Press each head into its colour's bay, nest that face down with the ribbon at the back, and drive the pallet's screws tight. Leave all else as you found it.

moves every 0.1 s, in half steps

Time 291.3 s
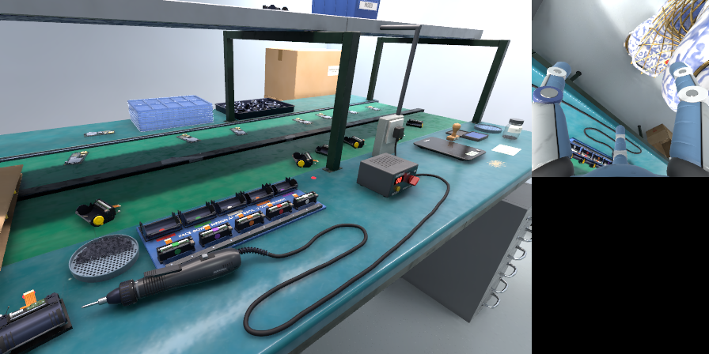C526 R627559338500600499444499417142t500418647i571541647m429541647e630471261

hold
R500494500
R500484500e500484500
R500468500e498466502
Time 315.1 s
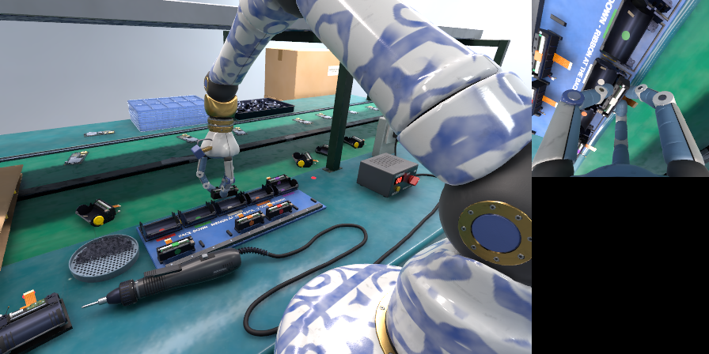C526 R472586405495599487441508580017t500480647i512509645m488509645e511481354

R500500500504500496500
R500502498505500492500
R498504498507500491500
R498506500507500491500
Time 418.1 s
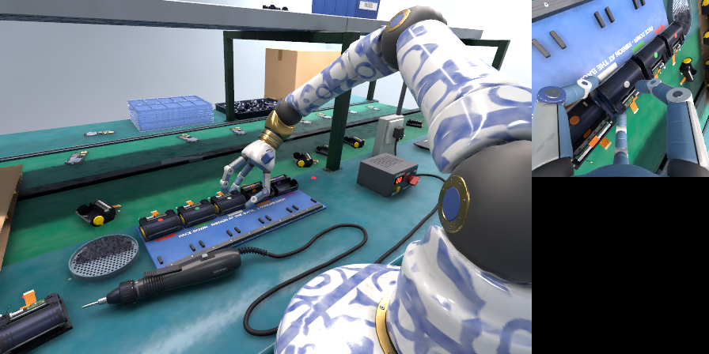C526 R481588404447575460418468548065t500456647i529517645m463523646e558498375

Ri510506501
Rt500498500i509505501m497500500
Rt500501500i507504501m499499500
hold
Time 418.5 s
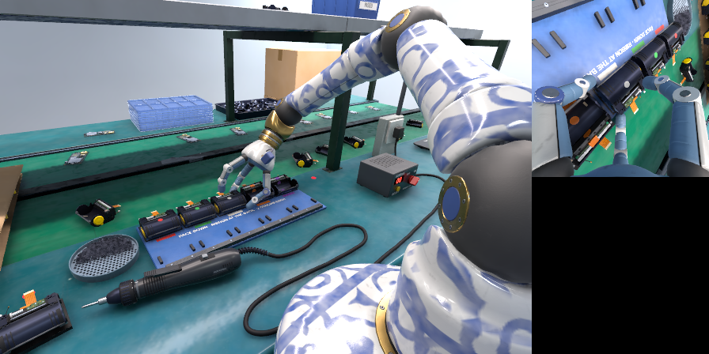C526 R481588404448575460418468548076t500453647i539523646m460524646e558498375

R500498500
hold
R500496500
hold
hold
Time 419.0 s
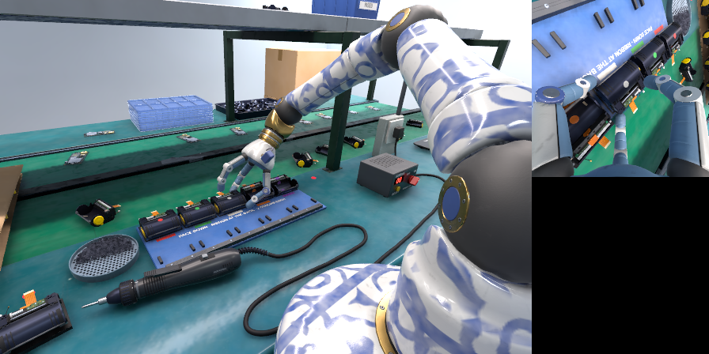C526 R481588404448575460418468548076t500454647i540523646m460523646e558498375

hold
hold
R511482507500498498500t500495500i505502500m496502500
R519466513504494496500
R515460513511484483500i504502500
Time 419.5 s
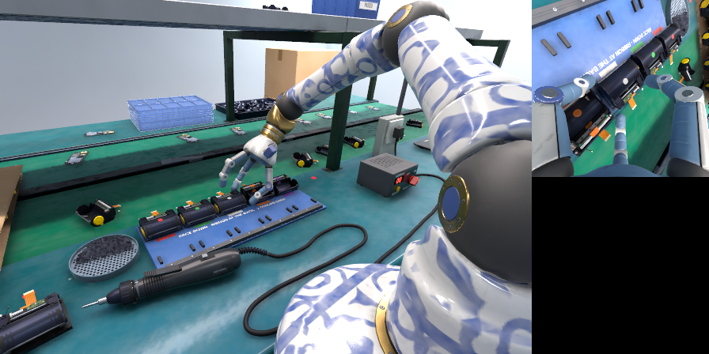C526 R482585405449576460417469547080t500452647i542524646m458524646e558496374

R505462508518474471500
R496464502521468462500
R496468500521466462500
R494474498523466462500
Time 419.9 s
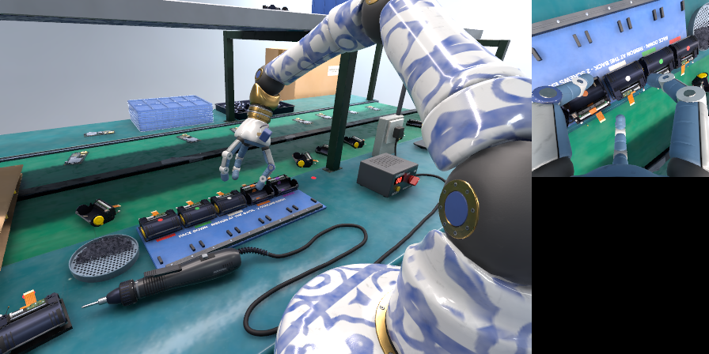C526 R484578406477590464404485523086t500449647i544525646m456525646e545488370

R494480498523466460500
R494484498523466460500
R494488498523466460500
R494494498523464460500
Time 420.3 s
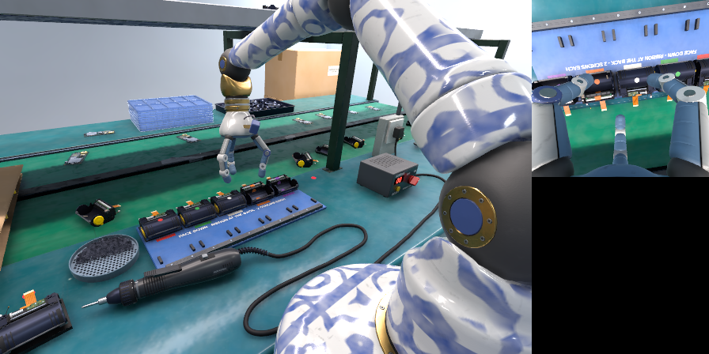C526 R485575406505597476400506501086t500449647i544525646m456525646e530483365

R494498496523464460500
R494502496523466462500
R496506496525466460500e442502474
R494510496525464460500
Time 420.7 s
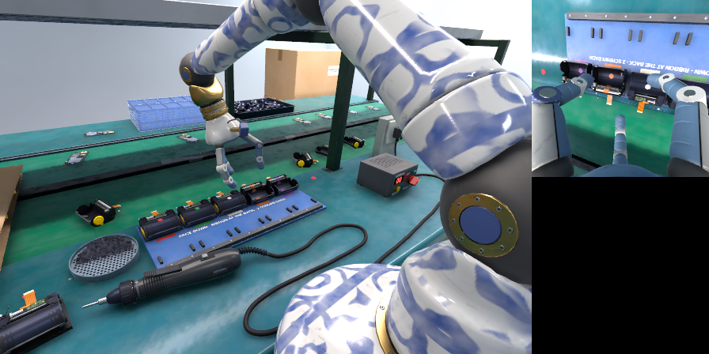C526 R485575406539592501410538478086t500449647i544525646m456525646e518483360

R494516496523466462500
R496520496523466462500
R498526496523466462500
R498526496522470466500
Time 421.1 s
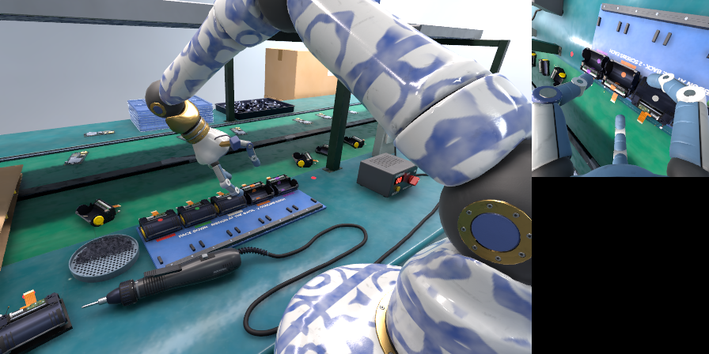C526 R485579407558577527431564467086t500449647i544525646m456525646e506486354

R498522496518474471500
R498516496513482479500
R500512498507488487500
R500506500504494494500
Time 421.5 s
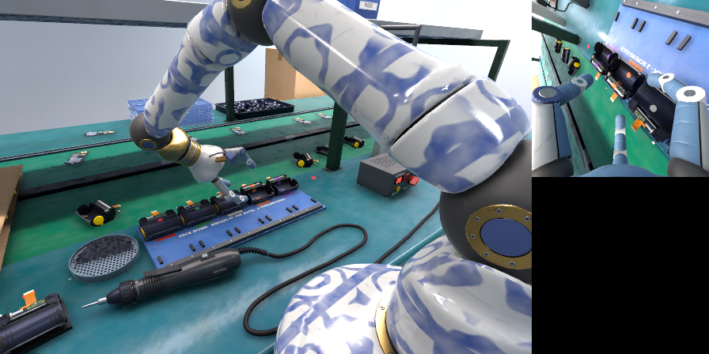C526 R485582407564564543447577465086t500449647i544525646m456525646e499489351

hold
hold
hold
hold
R514516501t500502500i498499500m502499500
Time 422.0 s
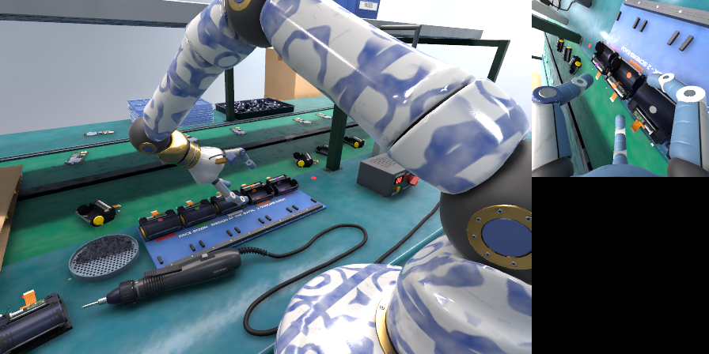C526 R485583407564563544448578465086t500449647i544525646m456525646e498490350

R528530504500498502500t500505500i493496500m507496500
R528530506t500501500i498499500m502499500
R519518507498498500500t500505500i494497500m506497500
R510508505t500499500i501501500m498501500
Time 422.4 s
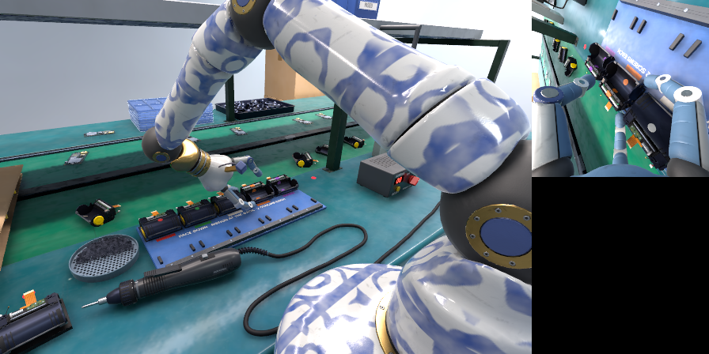C526 R489588408564563544448578464078t500452647i540523646m460523646e500490352

Rt500500501
Rt500499500
hold
Rt500503499i497498500m503499500
R500500502t500508500i492496500m508496500
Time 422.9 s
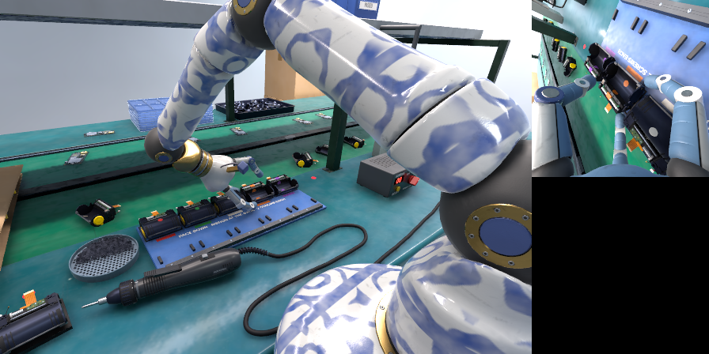C526 R490588408564563544448577463077t500454646i540523646m460523646e500490352

R502502502t500502500i498499500m502499500
Rt500506499i493496499m507496499
Rt500503500i501500500m499500500
Rt500505500
